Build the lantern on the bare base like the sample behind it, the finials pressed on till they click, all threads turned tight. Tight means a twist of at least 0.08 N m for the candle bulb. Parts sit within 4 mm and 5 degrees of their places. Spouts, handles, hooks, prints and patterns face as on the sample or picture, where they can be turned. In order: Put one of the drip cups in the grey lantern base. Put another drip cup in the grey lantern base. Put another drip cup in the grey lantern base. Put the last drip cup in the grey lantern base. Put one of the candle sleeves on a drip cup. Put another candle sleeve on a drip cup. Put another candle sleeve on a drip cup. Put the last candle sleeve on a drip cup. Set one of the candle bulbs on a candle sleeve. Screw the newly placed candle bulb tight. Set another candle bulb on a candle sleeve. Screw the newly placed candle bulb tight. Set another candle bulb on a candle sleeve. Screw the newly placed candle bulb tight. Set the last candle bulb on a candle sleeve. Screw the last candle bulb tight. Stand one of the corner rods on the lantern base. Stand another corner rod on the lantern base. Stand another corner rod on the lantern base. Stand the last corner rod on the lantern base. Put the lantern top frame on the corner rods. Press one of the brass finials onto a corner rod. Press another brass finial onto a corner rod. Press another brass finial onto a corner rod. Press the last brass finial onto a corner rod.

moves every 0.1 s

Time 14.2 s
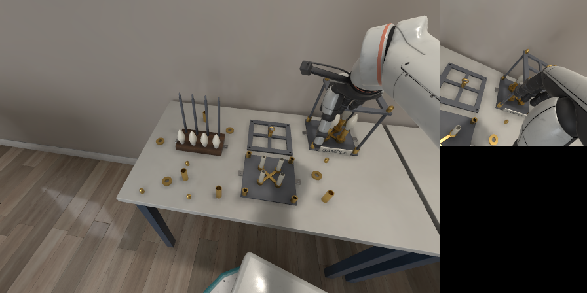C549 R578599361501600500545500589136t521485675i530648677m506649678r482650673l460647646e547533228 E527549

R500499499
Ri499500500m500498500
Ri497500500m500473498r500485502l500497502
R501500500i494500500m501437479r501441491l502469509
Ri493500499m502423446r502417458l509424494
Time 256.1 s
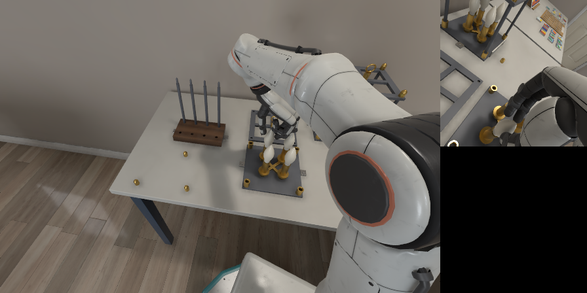C549 R548625378491600500600509496028t521542677i534591678m509591678r486557593l469556584e543538278 E527549

R499498498501452499500
R499498498501452500500
R500499499501452500500
R500499499501454500500
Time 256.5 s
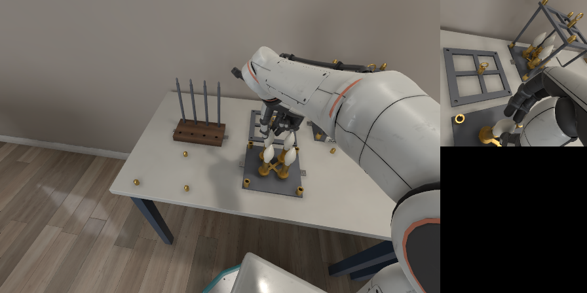C549 R548625378494600494577509563027t521542677i534591678m509591678r486557593l469556585e548533261 E527549

R500498498501458500500
R501498498502462500500
R501498499502466501500
R501499499501470501500
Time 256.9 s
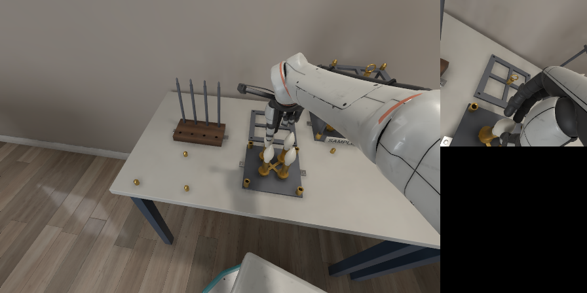C549 R548625378498600491532509594027t521542677i534591678m509591678r486557593l470556585e550532251 E527549

R501499499501472501500
R501498499501474501500
R501498499501475501500
R500499499501475501500
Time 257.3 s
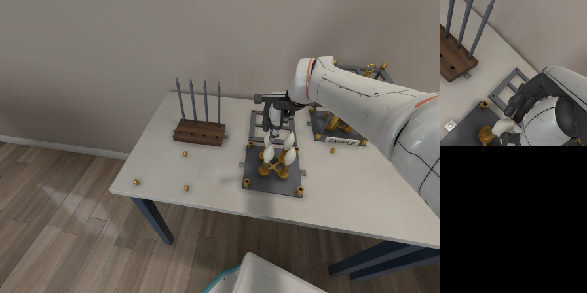C549 R548625378502600491493509599027t521542677i534591678m509591678r486557593l470556585e551532251 E527549

R500499499501474501500
R501499499501474501500
R501499500500473501500
R501499500500476501500
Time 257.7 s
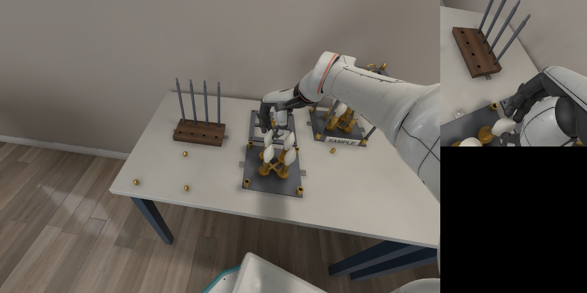C549 R548625378505600493456509589027t521542677i534591678m509591678r486557593l470556585e552532255 E527549

R500499500500487501500
R500499499
R500498499500500501500
R501499499
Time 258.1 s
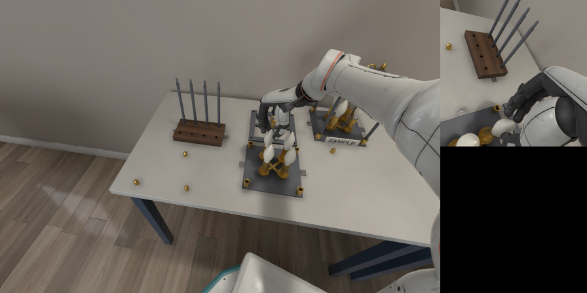C549 R548625378505600493449508586027t521542677i534591678m509591678r486557593l470556585e553532257 E527549

hold
Rt500505500i500496500m500496500
R500500499i500495500m500495500
R500501499t500505500i500495500m500495500
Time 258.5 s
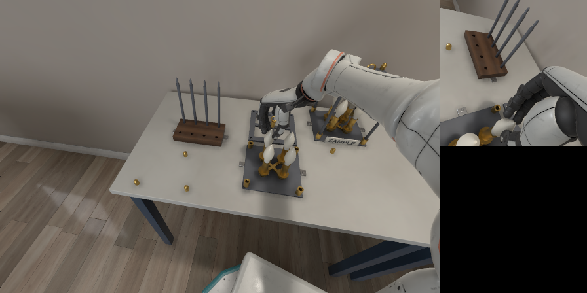C549 R548625378505600493449508586019t521547677i534587678m509587678r486557593l470556585e553532258 E527549

Rt500505500i500495500m500495500
Rt501500500i500495500m500499500
Rt500499500i500495500
R501500499500504500500t500505499i500499500m500497499
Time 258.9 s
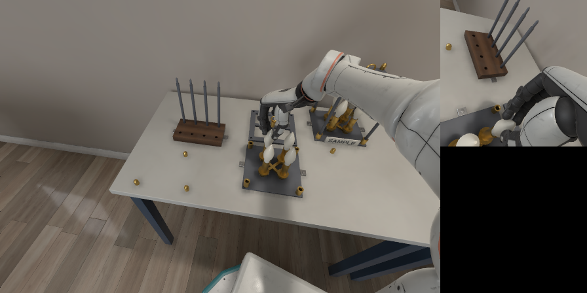C549 R548625378505600493450508586017t521546677i534583679m509586678r486557593l470556585e553532258 E527549

R501500499500515500500t501514496i499496498m499494498r500500497l501500498
R501500498500524500500t502521494i498493497m499491497r500500496l501501496
R500500498500527500500t503524492i498490496m499489495r500500496
R500500499500526500500i498489496m500488495r500500496l501501496
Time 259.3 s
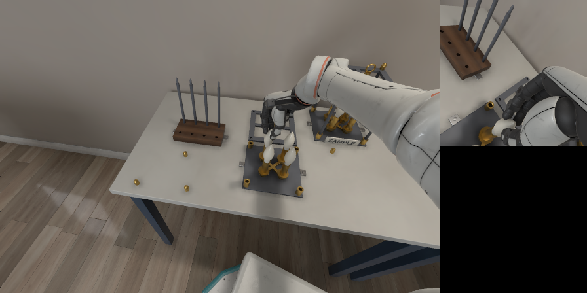C549 R548625378501600492482508598013t521549677i534583678m508585678r486557589l470557581e552532253 E527549

R500500499500525500500r500500496l501501497
R500500499500525499500r500501496l501501497
R500500499500525499500r500501496l500501497
R499500499500526500500
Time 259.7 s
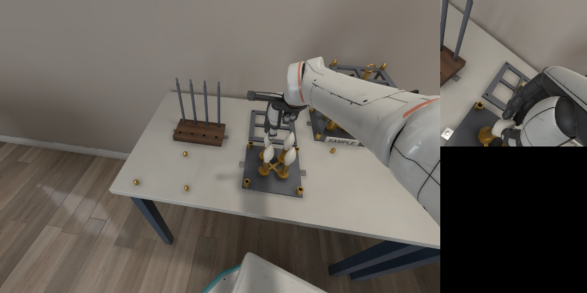C549 R548625378498600493520508598013t521550677i534583678m509585678r486558584l470558577e551532250 E527549

R499500499499528500500r499501496l500500497
R500500499499530500500r499501496l500501497
R500500500499533500500
R499500500499536500500r500502498l500501498
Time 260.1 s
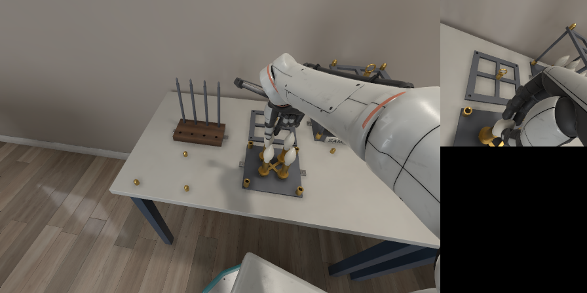C549 R548625378495600494558508581013t521549677i534582678m509585678r486559581l469559574e550532253 E527549

R499500500499541500500
R500500500499545500500
R500500500499547500500
R500500500499547501500
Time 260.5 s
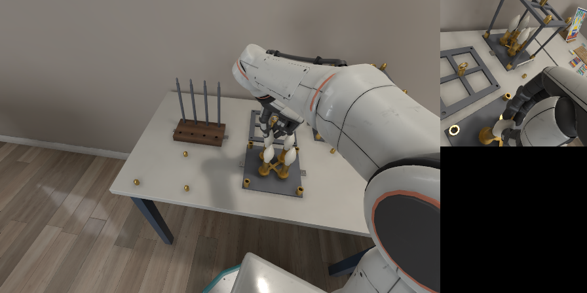C549 R548625378492600500598508520013t520549677i534582678m509585678r486560580l469559572e546534266 E527549

R500500501499548501500
R500500501498549501500
R500500500499550501500
R500500500499552502500
